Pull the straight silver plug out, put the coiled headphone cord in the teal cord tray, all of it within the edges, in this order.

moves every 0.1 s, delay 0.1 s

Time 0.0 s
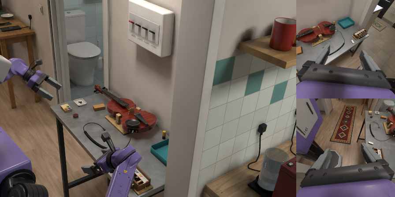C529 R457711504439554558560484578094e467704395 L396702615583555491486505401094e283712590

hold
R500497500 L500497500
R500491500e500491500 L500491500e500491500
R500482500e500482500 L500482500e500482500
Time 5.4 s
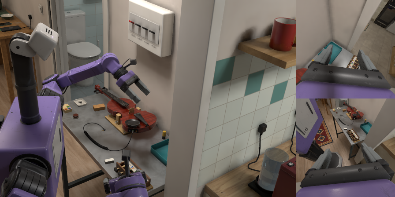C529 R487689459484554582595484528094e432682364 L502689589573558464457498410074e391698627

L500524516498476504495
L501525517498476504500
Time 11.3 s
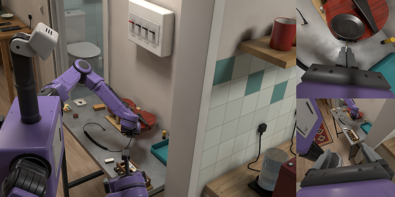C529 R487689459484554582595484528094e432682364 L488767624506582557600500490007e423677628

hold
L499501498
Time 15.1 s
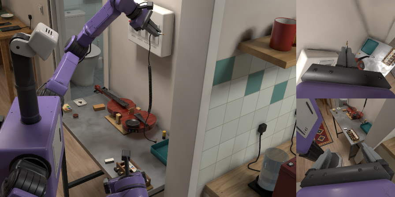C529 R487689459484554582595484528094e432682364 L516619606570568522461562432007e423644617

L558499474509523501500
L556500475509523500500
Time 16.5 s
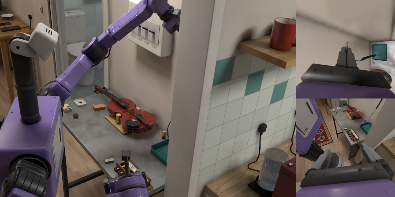C529 R487689459484554582595484528094e432682364 L549618591574567498435571474007e447638598

hold
hold
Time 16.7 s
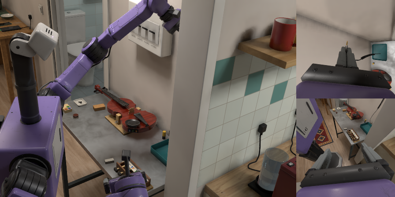C529 R487689459484554582595484528094e432682364 L549619591574567498435571474007e447638598

hold
hold
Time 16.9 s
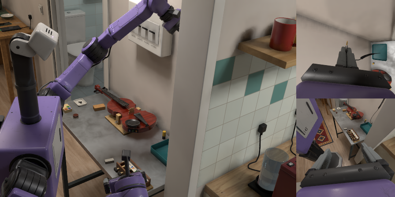C529 R487689459484554582595484528094e432682364 L549619591574567498435571474007e447638598

hold
hold
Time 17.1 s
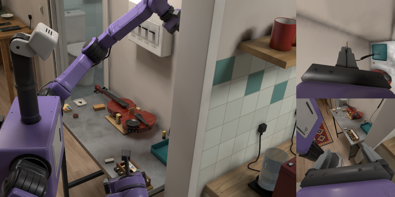C529 R487689459484554582595484528094e432682364 L549618591574567498435571474007e447638598

hold
hold
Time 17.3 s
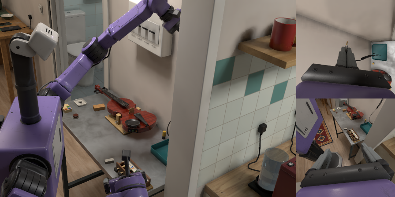C529 R487689459484554582595484528094e432682364 L549618591574567498435571474007e447638598

hold
hold
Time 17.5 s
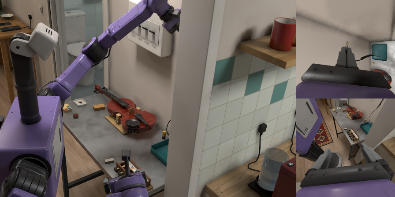C529 R487689459484554582595484528094e432682364 L549618591574567498435571474007e447638598

hold
hold
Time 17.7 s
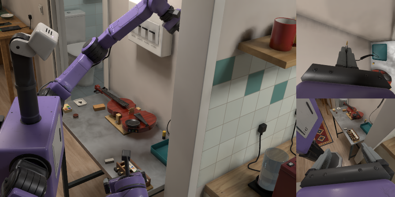C529 R487689459484554582595484528094e432682364 L549618591574567498435571474007e447638598

hold
hold
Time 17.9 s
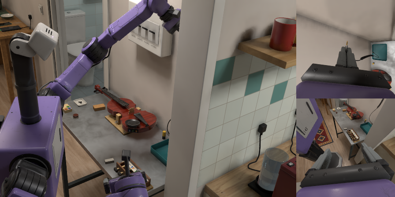C529 R487689459484554582595484528094e432682364 L549618591574567498435571474007e447638598

hold
hold
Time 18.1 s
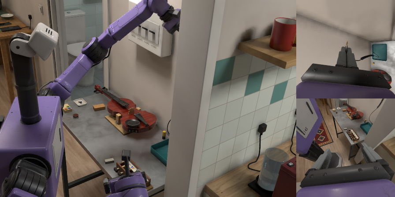C529 R487689459484554582595484528094e432682364 L549619591574567498435571474007e447638598

hold
hold
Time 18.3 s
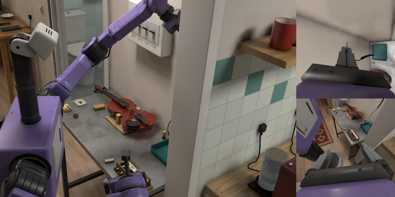C529 R487689459484554582595484528094e432682364 L549619591574567498435571474007e447638598

hold
hold
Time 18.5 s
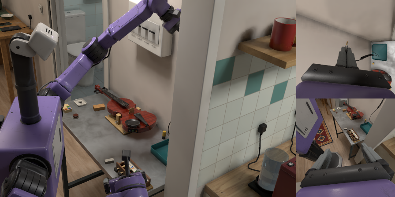C529 R487689459484554582595484528094e432682364 L549618591574567498435571474007e447638598

hold
hold
